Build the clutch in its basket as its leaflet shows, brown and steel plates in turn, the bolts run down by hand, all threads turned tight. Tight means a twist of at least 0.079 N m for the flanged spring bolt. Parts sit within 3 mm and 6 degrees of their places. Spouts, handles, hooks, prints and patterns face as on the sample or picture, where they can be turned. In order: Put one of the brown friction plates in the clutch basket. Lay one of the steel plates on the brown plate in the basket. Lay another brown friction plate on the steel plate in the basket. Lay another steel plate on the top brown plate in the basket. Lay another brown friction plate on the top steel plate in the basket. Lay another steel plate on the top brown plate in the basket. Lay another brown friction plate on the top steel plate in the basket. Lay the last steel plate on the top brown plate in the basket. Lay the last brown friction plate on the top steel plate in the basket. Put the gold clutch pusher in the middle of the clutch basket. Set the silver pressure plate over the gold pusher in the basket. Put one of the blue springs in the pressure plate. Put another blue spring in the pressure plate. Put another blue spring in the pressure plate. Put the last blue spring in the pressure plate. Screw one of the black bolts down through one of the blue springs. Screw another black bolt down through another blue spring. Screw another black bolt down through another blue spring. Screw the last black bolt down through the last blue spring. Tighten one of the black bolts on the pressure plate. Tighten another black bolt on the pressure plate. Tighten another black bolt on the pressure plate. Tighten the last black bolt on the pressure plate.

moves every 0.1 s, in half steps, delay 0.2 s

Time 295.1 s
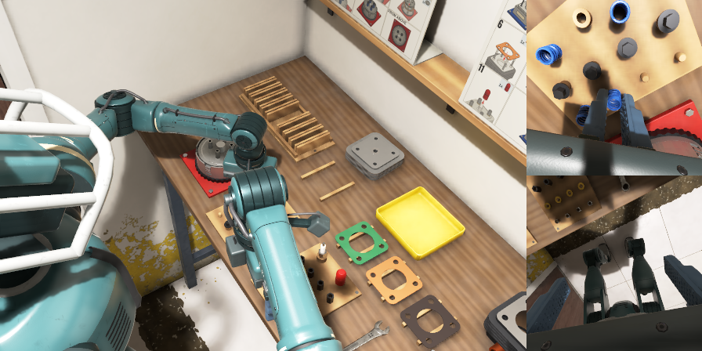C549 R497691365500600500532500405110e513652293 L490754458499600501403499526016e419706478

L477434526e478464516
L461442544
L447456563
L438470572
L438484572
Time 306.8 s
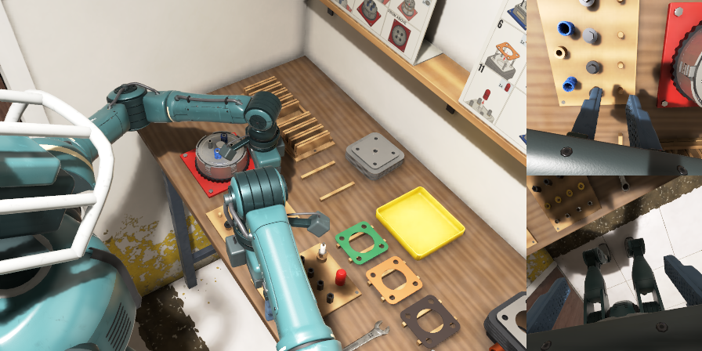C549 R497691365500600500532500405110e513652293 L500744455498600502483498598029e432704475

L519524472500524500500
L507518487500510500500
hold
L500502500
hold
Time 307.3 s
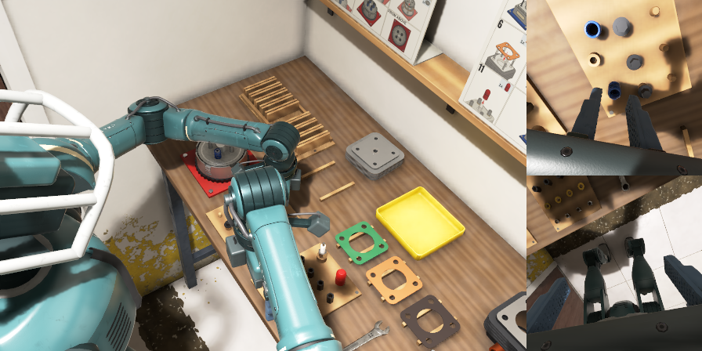C549 R497691365500600500532500405110e513652293 L506750445498600502509499600029e438706471

hold
L500512502
L500524504
L498528504
L498524502500500500471
L500514500
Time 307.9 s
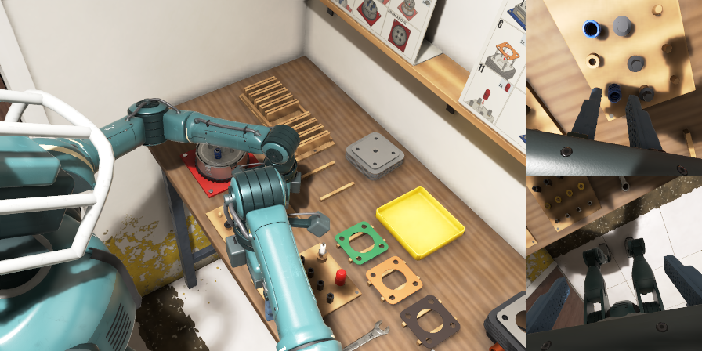C549 R497691365500600500532500405110e513652293 L506754446498600501508499600029e437708471

hold
hold
hold
hold
L500498500
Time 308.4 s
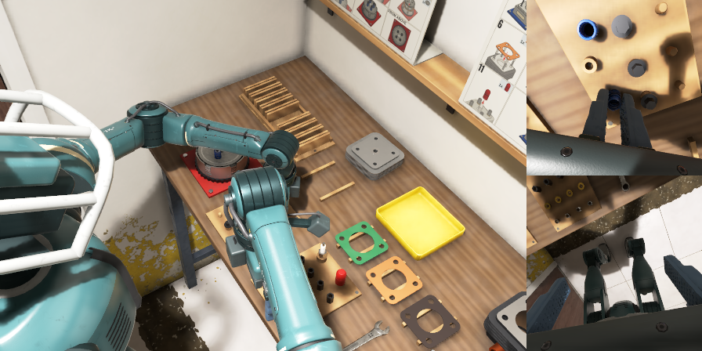C549 R497691365500600500532500405110e513652293 L505756446498600502508499600015e437708471

L500484500
L500466502
L491448513500502500500
L477438526e480466522
L459440548500504500500
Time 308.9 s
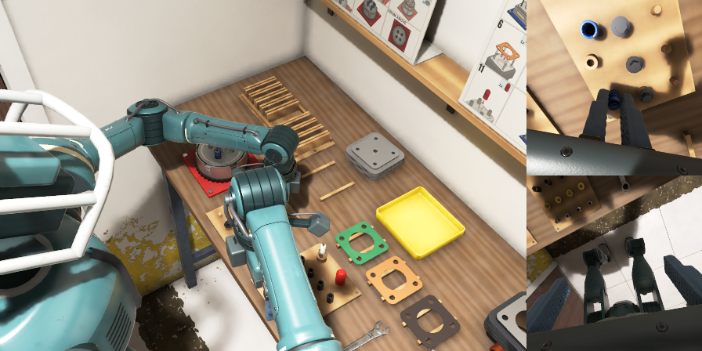C549 R497691365500600500532500405110e513652293 L505751446498600502509499600015e437707471

L443446565500508500500
L434454574500510502500
L432460578500508502500
L432468580500508500500
L430476579500508500500
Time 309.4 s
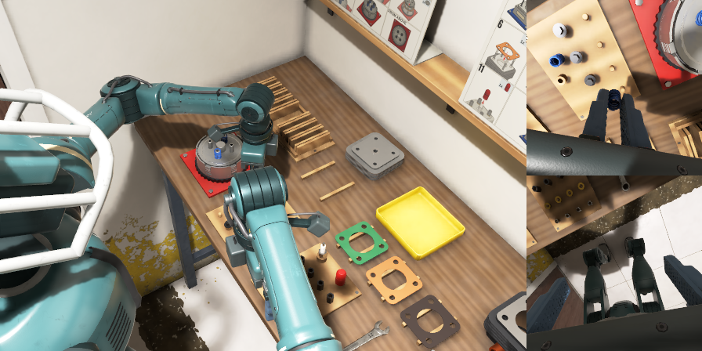C549 R497691365500600500532500405110e513652293 L492737461498600502515499599015e424698479

L429486581500510502500
L429494581500510502500
L432498580500508500500
L439502570500506500500
L461518546502504500500
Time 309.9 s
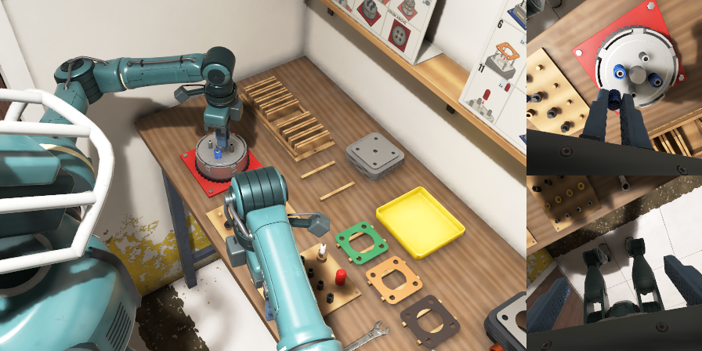C549 R497691365500600500532500405110e513652293 L471732485498600501524499597015e398688484

L482532520
L495526506500502502500
L500514500
L500506498500500500500
L500502500
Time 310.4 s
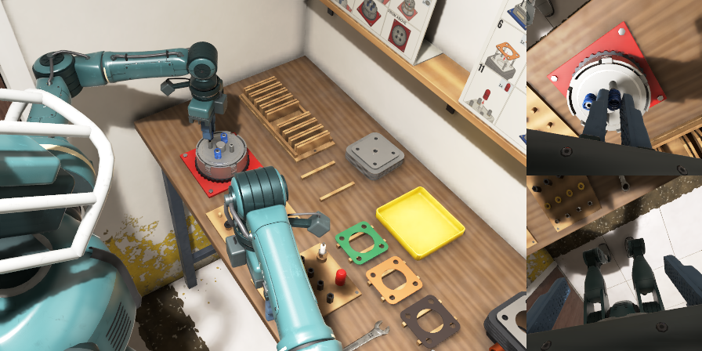C549 R497691365500600500532500405110e513652293 L466737491498600501526499597015e392685483

hold
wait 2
L500500500500500498500
L498502500498500496500
L498504500498500496500
L498504500498500496500
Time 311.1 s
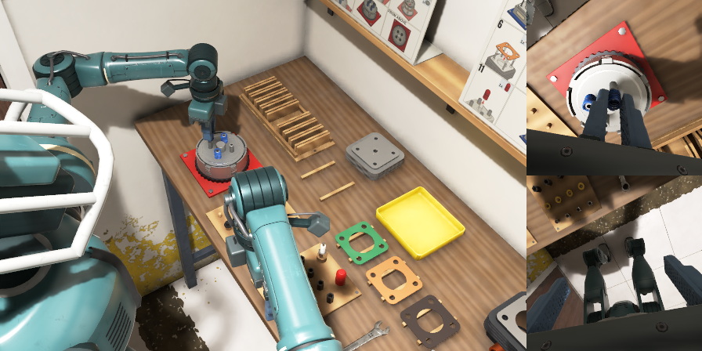C549 R497691365500600500532500405110e513652293 L466737491499600502526499597015e392685483

L498506500
L500510500
L500512500
L500512500
L500512500
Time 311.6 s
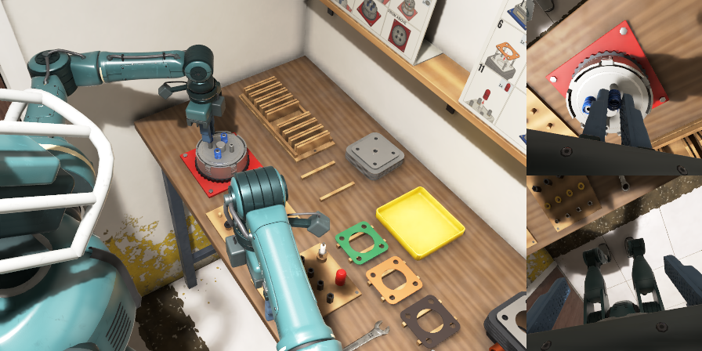C549 R497691365500600500532500405110e513652293 L465739491501600501526499597015e390684483

L500512500
L500510500
L500510500
L500510500
L500510500
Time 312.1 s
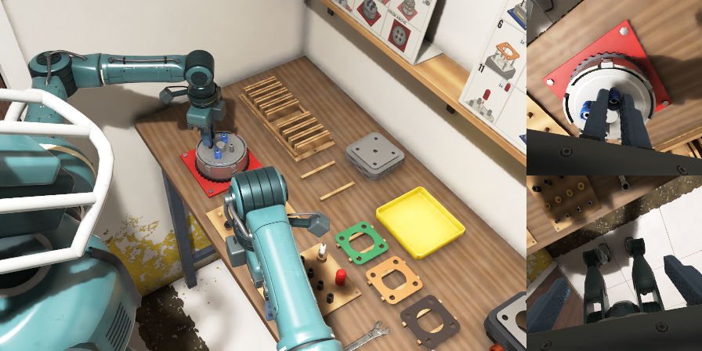C549 R497691365500600500532500405110e513652293 L465742491501600501526499597015e390684483

L500506500
hold
hold
L500500500500500500510
L500500500500500500507
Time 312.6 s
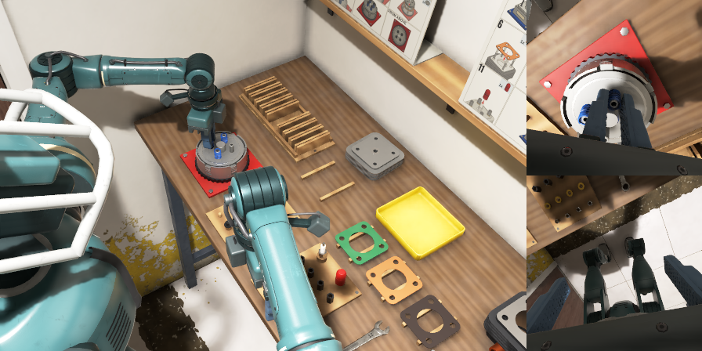C549 R497691365500600500532500405110e513652293 L465744491501600501526499597015e390685483

hold
hold
L500498500
L500486500
L503474494500502500507
L513472473500508500500
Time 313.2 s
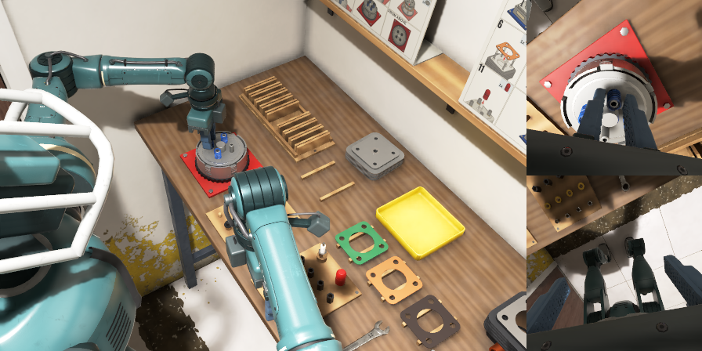C549 R497691365500600500532500405110e513652293 L465744491501600501526499597022e390685483

L523476448500514500500
L532486427500520500500
L537496413500524500500
L540504408500526500500e552524501
L540508408500526500500
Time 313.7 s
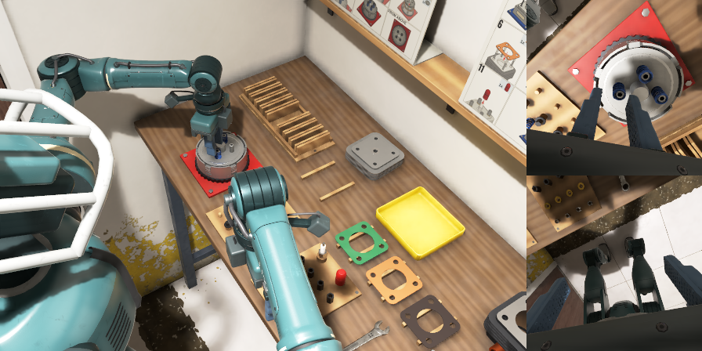C549 R497691365500600500532500405110e513652293 L472738476501600500539499592029e396688483

L540514408500524500500
L537520409500524500500
L537526411500524500500
L537530413500524500500
L532532421500522500500
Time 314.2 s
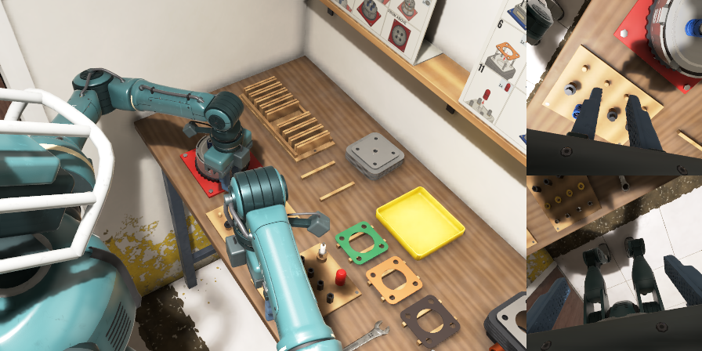C549 R497691365500600500532500405110e513652293 L481742454501600501558499582029e410695482

L527528434500518500500
L518526458500512500500
L510522479
L503514492
hold
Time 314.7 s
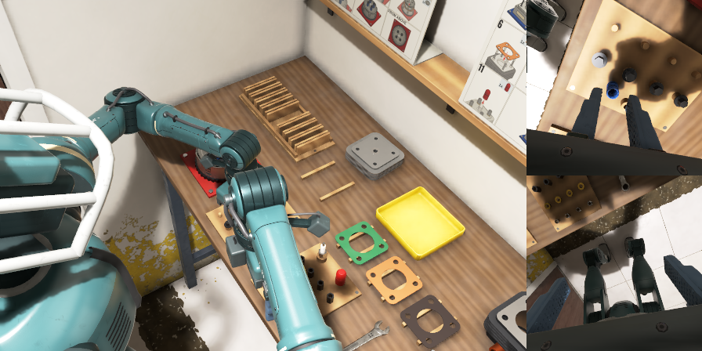C549 R497691364500600500532500405110e513652293 L488749438501600501570498571029e425704477

hold
L500500502
L500502502
L500512502
L500522504
L500526504
L500524502500502500471
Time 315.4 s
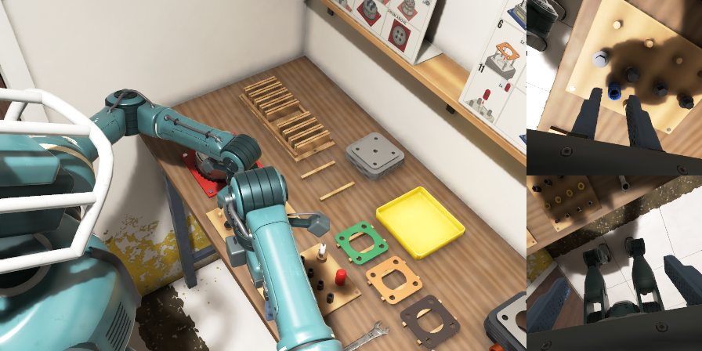C549 R497691365500600500532500405110e513652293 L488752437501600501570499571029e424706477

L500514500
L500504498
hold
L500498500
L500484500
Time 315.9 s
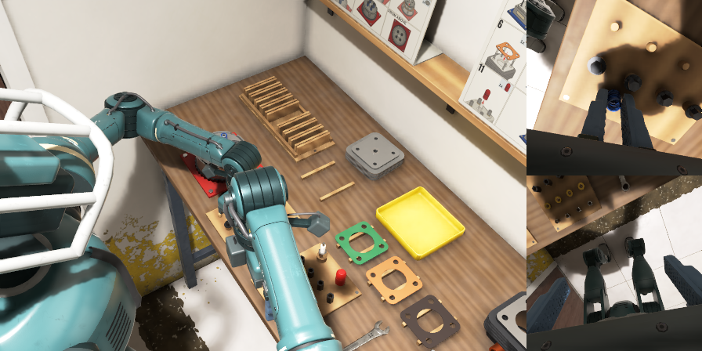C549 R497691365500600500532500405110e513652293 L488756438501600501571499571016e424707477

L500466502500498500500
L499448514500494500500
L495440534500490500500
L488442561500482500500
L483450585500474500500
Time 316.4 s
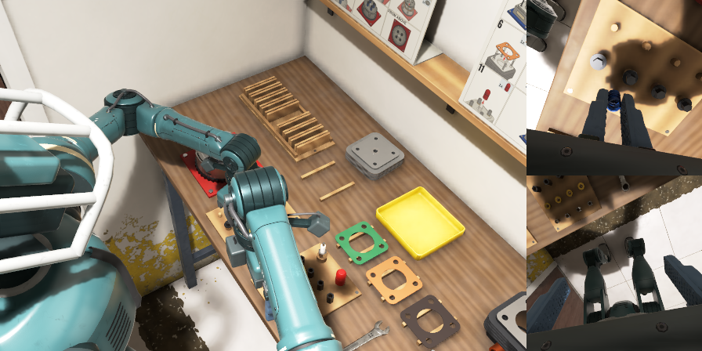C549 R497691364500600500532500405110e513652293 L488749439501600501569499572016e424704477

L480458598500470500500
L480466602500470500500
L479478604500470500500
L479488604500470500500
L480496602500470500500
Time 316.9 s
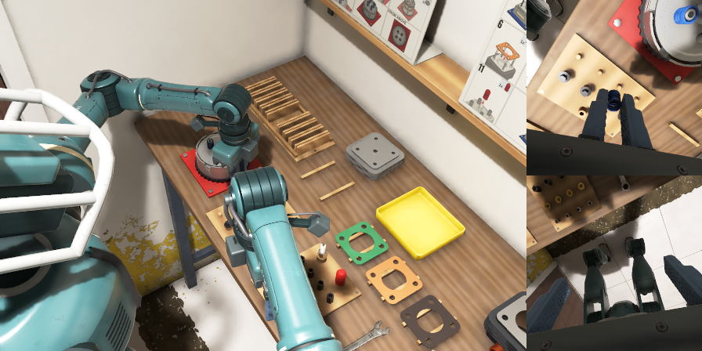C549 R497691365500600500532500405110e513652293 L484737461501600501551499586016e413696482

L481498593500472500500
L487506567500480500500
L492512541500488500500
L496512520502494500500
L499508506
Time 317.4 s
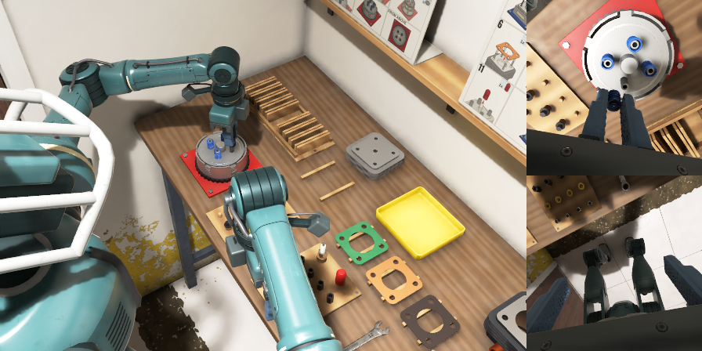C549 R497691365500600500532500405110e513652293 L479736487501600500527499596016e404691483

hold
hold
hold
L500502500
L498504500
L498508500
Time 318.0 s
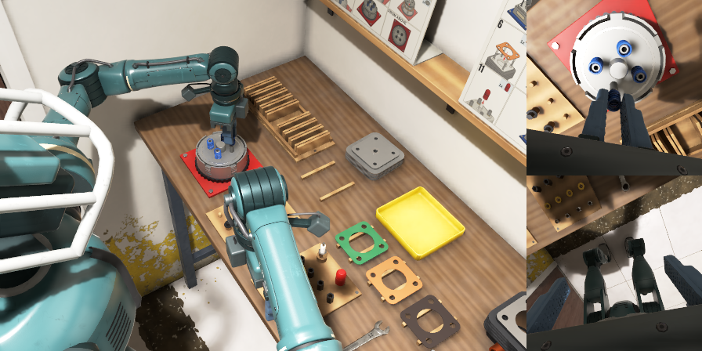C549 R497691365500600500532500405110e513652293 L478737488501600501525499597016e403691483

L500508500e494490501
L500510500e494492501
L500510500498500498500e496502500
L500512500e496502500
L500510500500500500500e498500500
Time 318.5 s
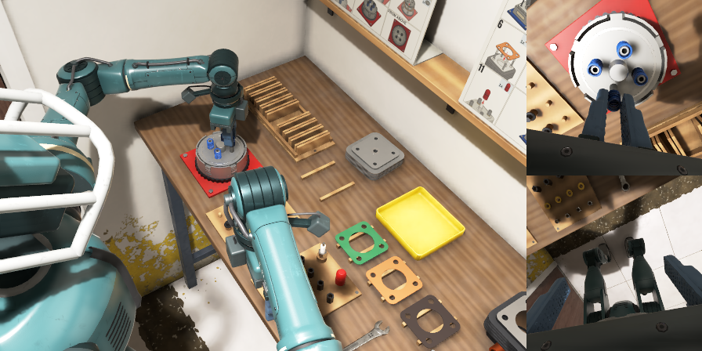C549 R497691365500600500532500405110e513652293 L478739488502600501525498597016e403690484

L500508500
L500510500
L500510500
L500510500
L500510500
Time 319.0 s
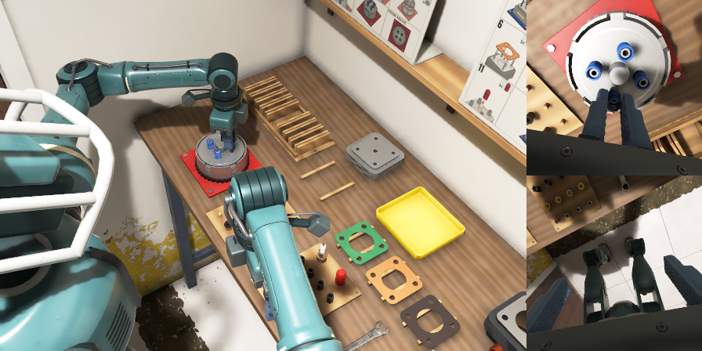C549 R497691365500600500532500405110e513652293 L478742488502600501525499597016e402691483

L502510500
L502506500
L500504500
hold
hold
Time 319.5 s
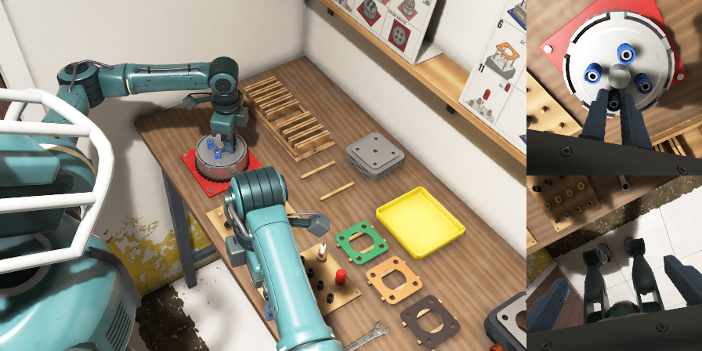C549 R497691365500600500532500405110e513652293 L478744488502600501525499597016e403692483

L500500500
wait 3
L500500500500500500510
L500500500500500500507
hold
hold
L500494500
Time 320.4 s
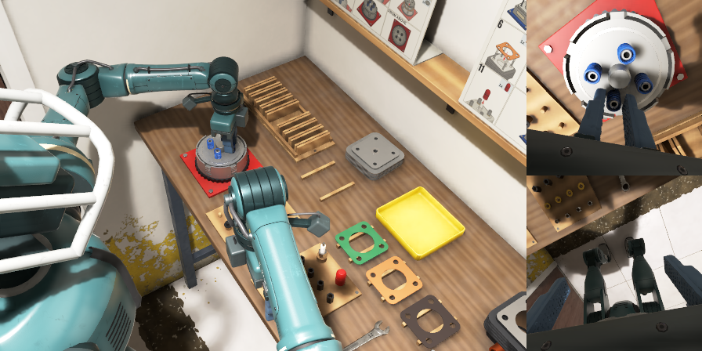C549 R497691365500600500532500405110e513652293 L478744488502600501525499597025e403692483

L500482500
L505472494500490500500
L516472480500468500500
L530482465498446500500
L539492454498426500500
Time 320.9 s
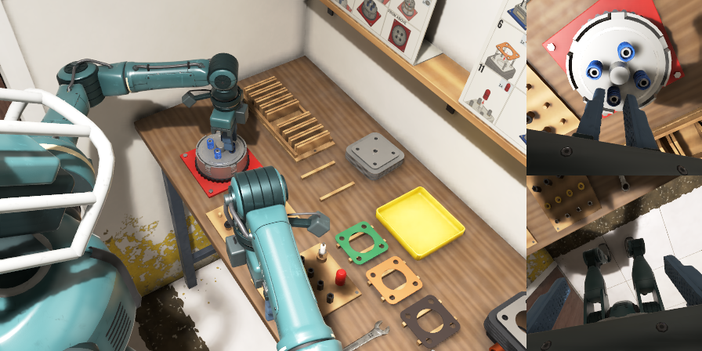C549 R497691365500600500532500405110e513652293 L479740487502600501519499598023e404691483

L543498448498414498500
L544502444498408498500
L544506444498408500500
L546514442498408500500
L546522442498408498500e550522483
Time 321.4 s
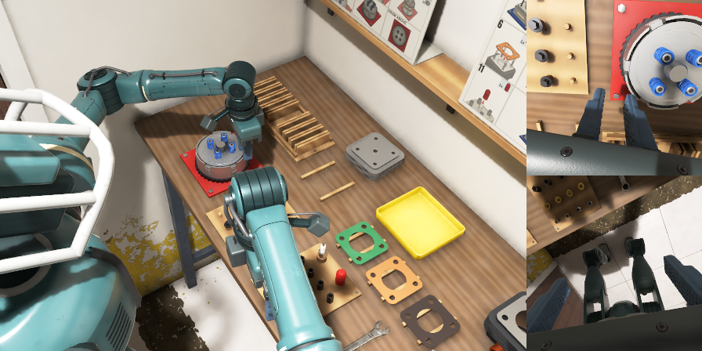C549 R497691365500600500532500405110e513652293 L490739474502600501449500586023e417697481

L546528444498408498500
L543530448498414498500
L537528455498426500500
L526526466498444500500
L514528481500468498500
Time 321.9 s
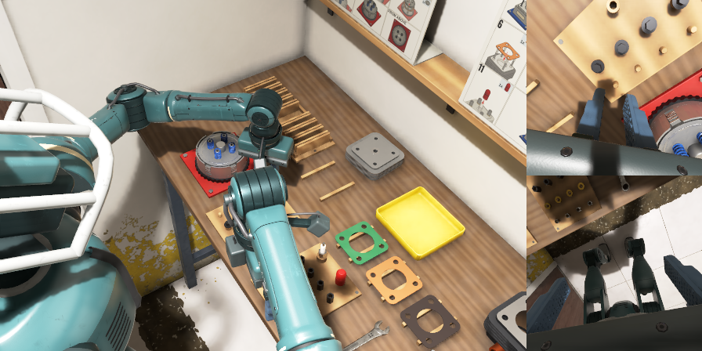C549 R497691365500600500532500405110e513652293 L501744461501600501404501528023e428703476

L507528493500486498500
hold
hold
hold
L498510496
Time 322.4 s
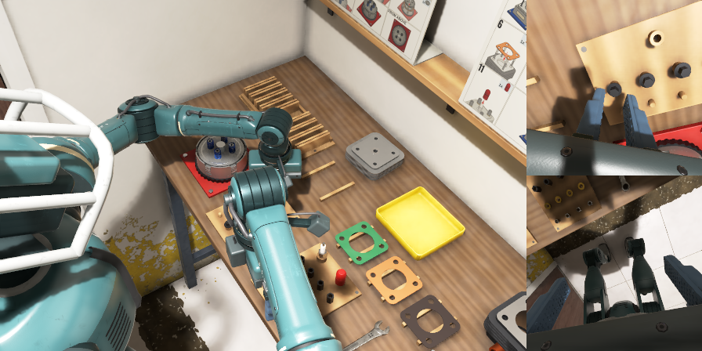C549 R497691365500600500532500405110e513652293 L505751456502600501400502500023e432707473

L499520494
L500524496
L502520500500498500477
L500512500
hold
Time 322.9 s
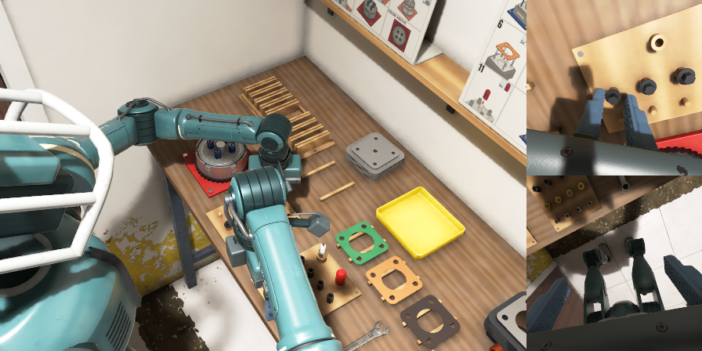C549 R497691365500600500532500405110e513652293 L505755455502600501400502500023e432709473

hold
L500500500
hold
L500498500
L500486500
L500470502
L495452508500494500500
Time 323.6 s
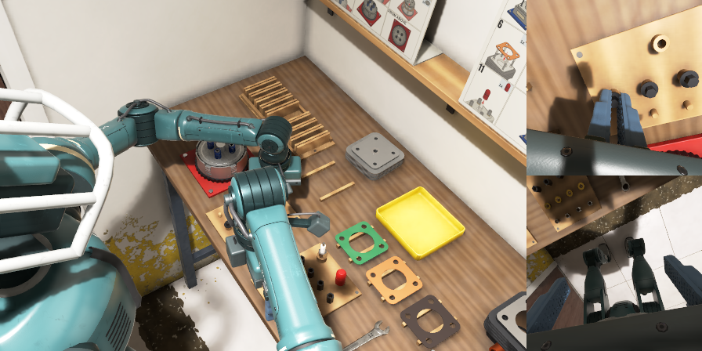C549 R497691365500600500532500405110e513652293 L505755455502600501400502499009e432709473

L486440515500486500500
L465440531498470500500
L443448547498452500500e445470531
L430458557498440500500
L426466561498436500500
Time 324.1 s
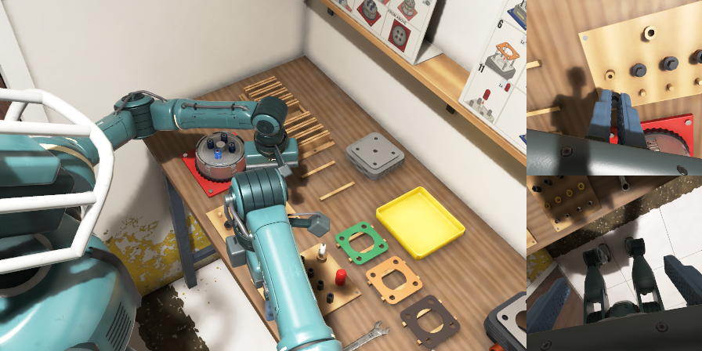C549 R497691364500600500532500405110e513652293 L501743459502600501401502488009e429705475

L423480563498434500500
L423490563500432500500
L426496561500436500500
L434500554498444500500
L454506538498460500500
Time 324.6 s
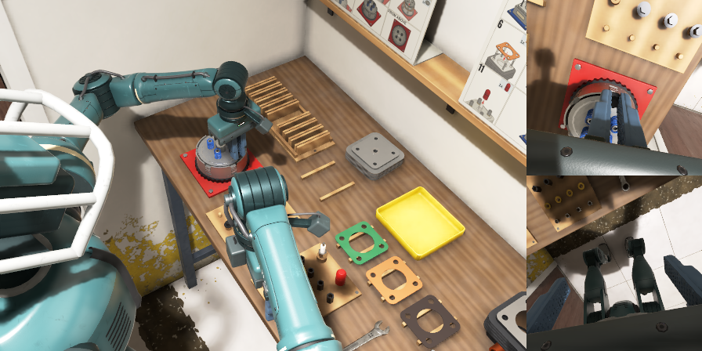C549 R497691365500600500532500405110e513652293 L481735475502600501425502434009e407697482

L474512521500476500500
L489512509
L498508502
L500504500
hold
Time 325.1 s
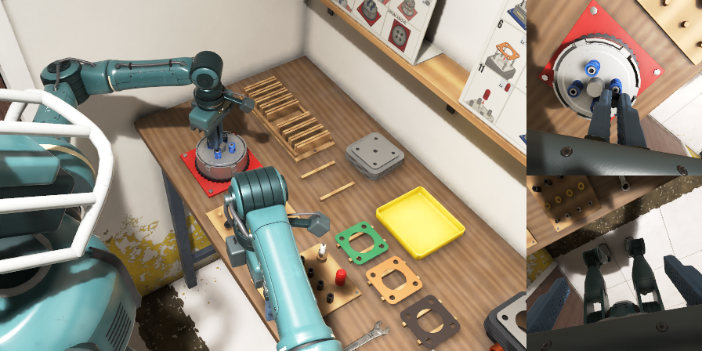C549 R497691365500600500532500405110e513652293 L470737483502600501450502413009e395690483

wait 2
L500502500
L500506496
L500508496
L502510498
L502512500
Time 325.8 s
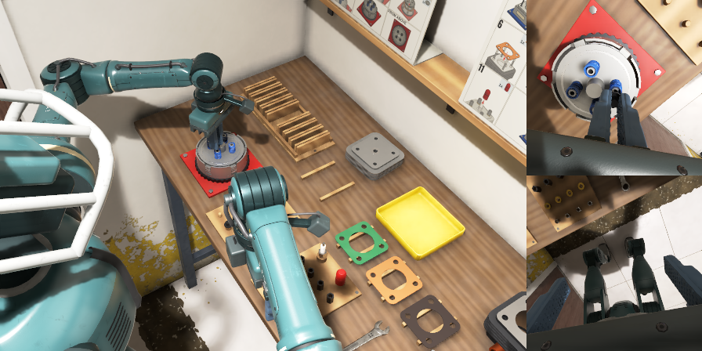C549 R497691365500600500532500405110e513652293 L470738483502600501450502414009e395690483

L500516500
L500518500
L500502500
hold
hold
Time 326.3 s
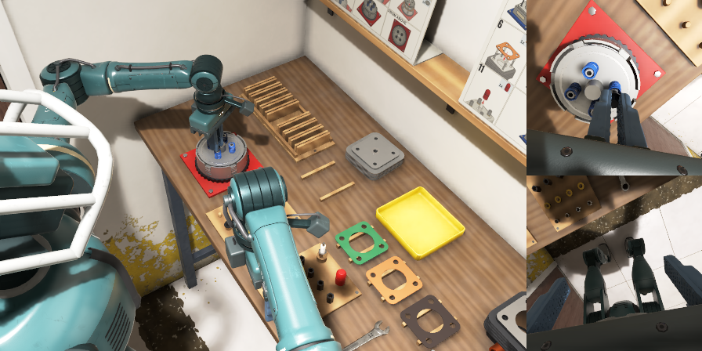C549 R497691364500600500532500405110e513652293 L470738483502600501450502414009e395690483

L500500500
hold
hold
L500496500
L500494500
L500494500
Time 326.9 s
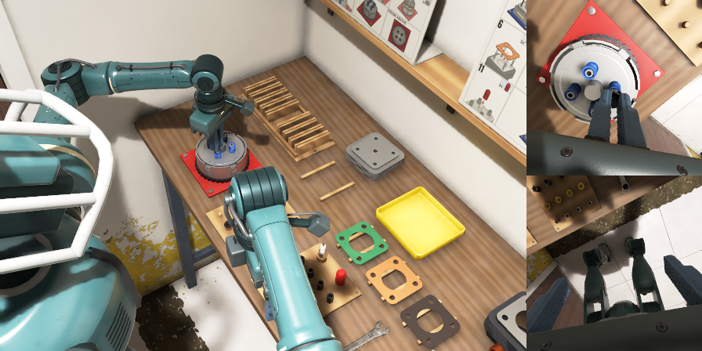C549 R497691365500600500532500405110e513652293 L470738483502600501450502414009e395690483

hold
hold
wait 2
L502504500498498502500
L502506500
L502510498498500502500
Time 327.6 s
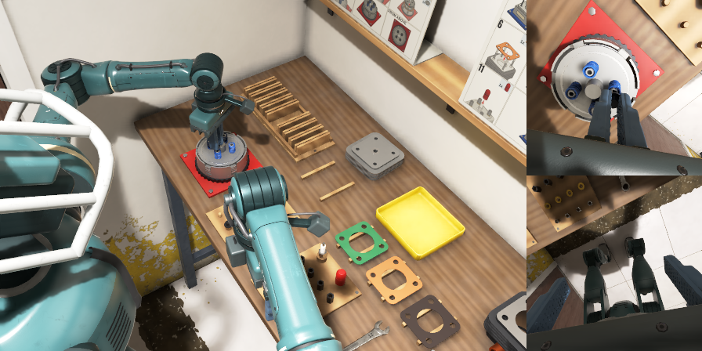C549 R497691365500600500532500405110e513652293 L470737483502600501450502414009e395690483

L500512498
L500512500
L498508500
hold
L498502500
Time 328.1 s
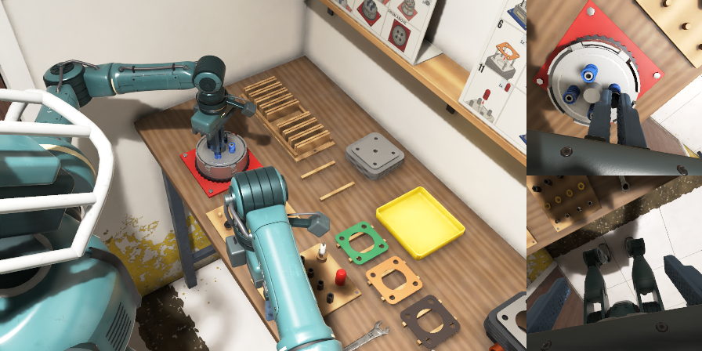C549 R497691365500600500532500405110e513652293 L471740483501600500450500413009e396691483

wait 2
L498502500500550500500
L498502500500598500500
L498502500502618500500
L500502500502620500500
L500502502502620500500
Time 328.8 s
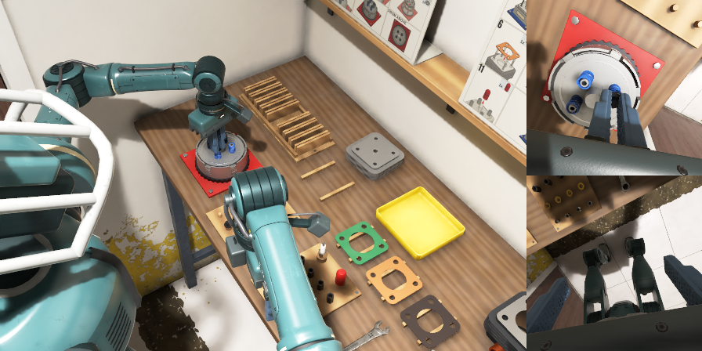C549 R497691364500600500532500405110e513652293 L471740483501600499417500445009e396691483

L500502502502620500500
L502502502502618500500
L502502502502620500500
L504502500502620498500
L504502500500620498500
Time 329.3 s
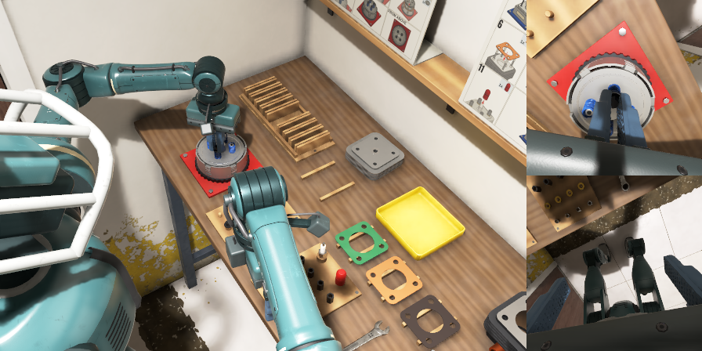C549 R497691364500600500532500405110e513652293 L470740483500600499408500540009e396691483

L504502500500620498500
L506502501500620498500
L506502499500620498500
L506502499500620498500
L506502497500620498500
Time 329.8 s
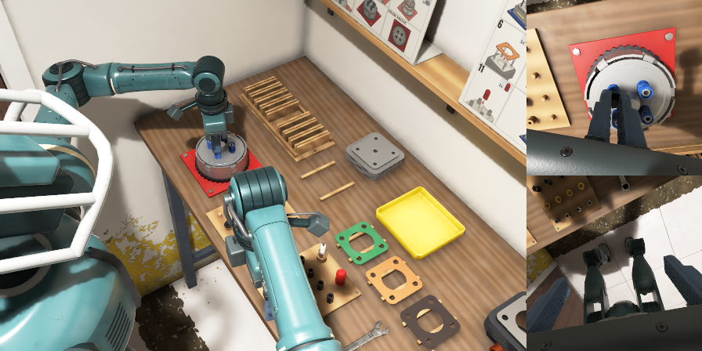C549 R497691365500600500532500405110e513652293 L470740483500600499495501600009e396691483

L506502497500620498500
L505502494500620498500e498490502
L505502494500620498500
L505502494500620498500
L503502494500620500500
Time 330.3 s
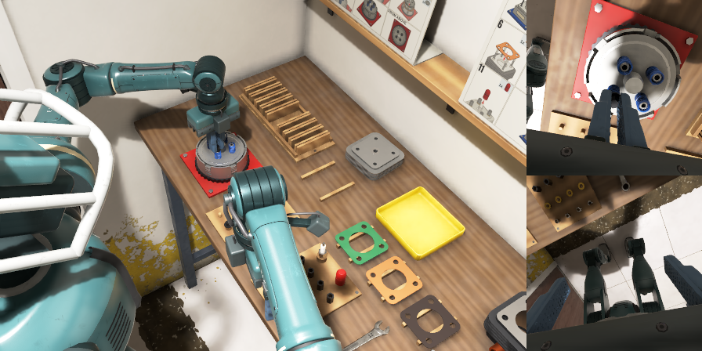C549 R497691365500600500532500405110e513652293 L470740483500600500592500539009e396690483

L503502494500620500500
L503502494498620500500
L501502494498620500500
L501502494500612500500
L501502494500572500500
